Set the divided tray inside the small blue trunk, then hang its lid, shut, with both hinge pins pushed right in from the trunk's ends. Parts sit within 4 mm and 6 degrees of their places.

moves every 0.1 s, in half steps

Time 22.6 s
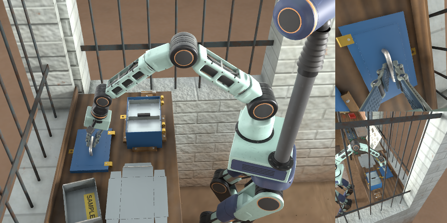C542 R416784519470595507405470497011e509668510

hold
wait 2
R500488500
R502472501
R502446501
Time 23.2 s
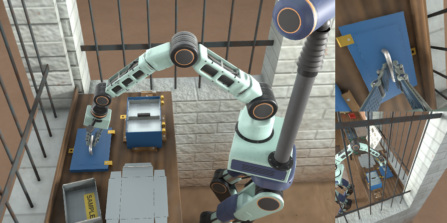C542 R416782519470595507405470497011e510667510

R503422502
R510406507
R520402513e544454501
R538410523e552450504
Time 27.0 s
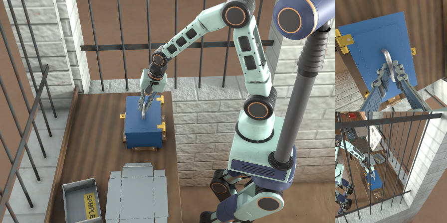C542 R470763550470595507405470497011e551638522

hold
hold
R501500498
hold
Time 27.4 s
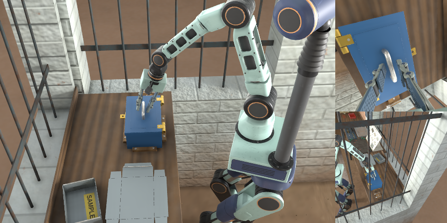C542 R470763550470595506405470497030e551639522

hold
R502494501
R503484502500502500500
R507470508498506499500
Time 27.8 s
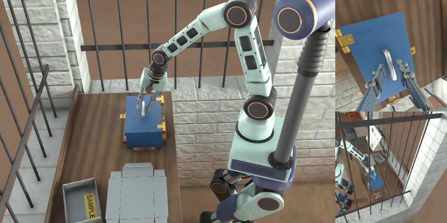C542 R470761551470595507405470498030e552638521

R510458513497514500500
R516450522496522499500
R521444531494528498500
R524442541494532498500
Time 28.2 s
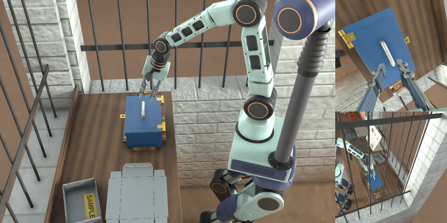C542 R474750556472596508406471516030e559636519

R525448546494534498500
R524452551494536498500
R526458552494536498500
R528464556496536499500
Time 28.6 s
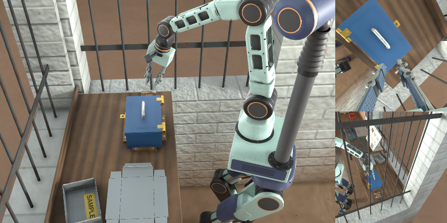C542 R480739567475596511413473542030e564635518

R527472560496536499500
R521486561496536499500
R519502562496536499500
R515522556497536500500
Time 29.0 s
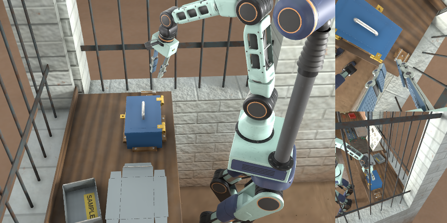C542 R485738580479597513428475565030e563635521

R510540550497536500500
R504554541496536502500
R499562534498536503500
R497566528499536502500e449518514
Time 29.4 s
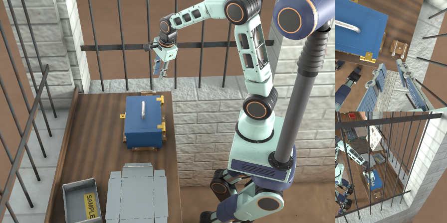C542 R486750589482597516449477583030e555638526

R494568521499536502500
R491570518499536502500
R494570518499536502500
R494566515499532504500
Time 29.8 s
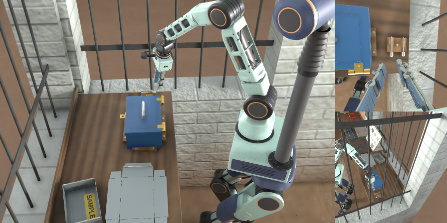C542 R484765593486597519474478594030e543643529

R494564515499532504500
R495554514500528503500
R494544511500522503500
R495532506499518502500
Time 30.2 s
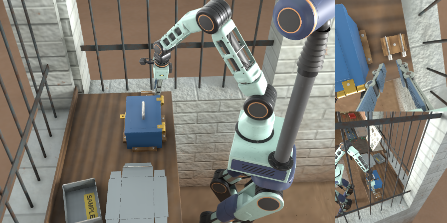C542 R483776596488597521493478597030e533649532

R499522504500512500500
R499512502
R500504500500502500500
hold
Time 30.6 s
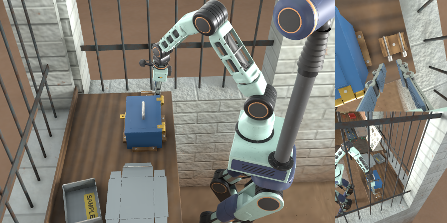C542 R483779596489597521497478598030e531651532

hold
R500508503
R499516504
R496528505
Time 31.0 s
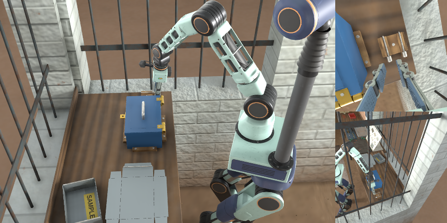C542 R483780597489597521497478598030e530652533

R496534505
R498536506
R497530508
R496522505
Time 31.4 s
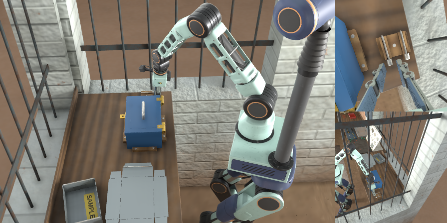C542 R482788598489597521497478598030e526656537

R498514503
hold
R500502500
hold
R500500500500500500470
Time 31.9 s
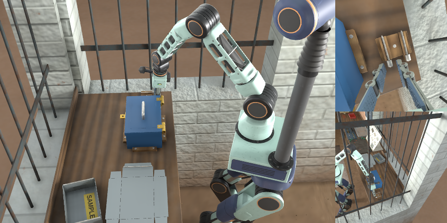C542 R482790599489597521497478598030e525657538

hold
hold
hold
hold
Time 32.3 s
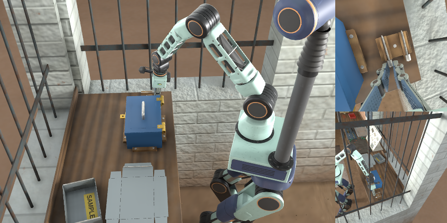C542 R482790599489597521497478598012e525657538

hold
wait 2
R502494501
R503486502500498500500
R504480505500492500500
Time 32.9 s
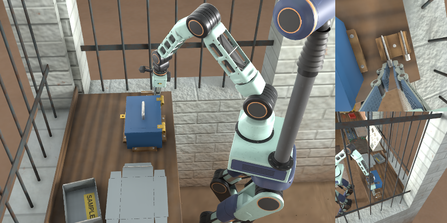C542 R482788599489597521496478598012e526656537

R504478505498486499500
R505476504498478499500
R505478504497472498500
R505484504498466496500
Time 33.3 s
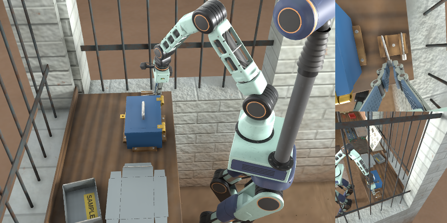C542 R483783600487597518481480596012e531653540

R503486502498464496500
R504488501497464498500
R503488502497464498500
R505488504496464499500
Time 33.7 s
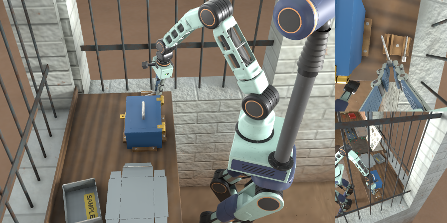C542 R484780600485598513455482587012e537652545

R505486504497464500500e520496517
R505486504497462500500e519496514
R503488502498464499500e521498518
R505490504500464500500e523500520
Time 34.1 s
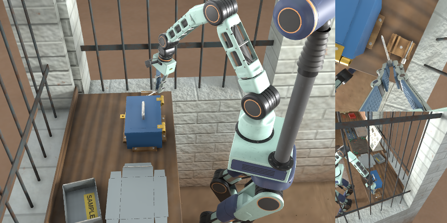C542 R485778601483598506433484572012e541651549

R505488504499462502500e521498518
R505488504499464502500e521500518
R505488504499464502500e521500518
R506490502499464504500
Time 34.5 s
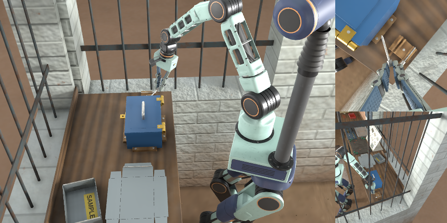C542 R486775602481598501415483550012e546651553

R505488504499464504500
R505488504499464504500
R506488502499464504500
R506490502499464504500
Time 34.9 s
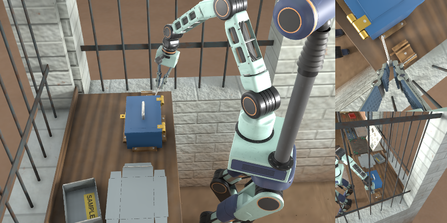C542 R487772602478597495405480526012e551651557

R506492502501464506500
R506496499501468506500
R507498498499474504500
R504500498500482503500
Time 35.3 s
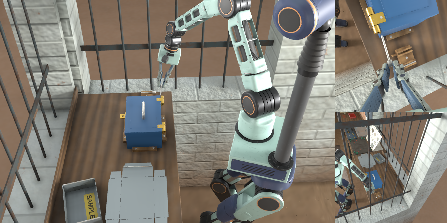C542 R488771602477597489403477502012e554652560

R501502498502488501500
hold
R500500500
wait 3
R500500497
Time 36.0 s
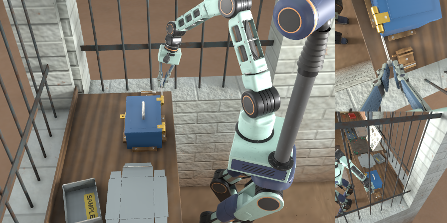C542 R489771602477597489403476497012e555652561

R500500493500498500500
R500500490
R500500490
R498500489
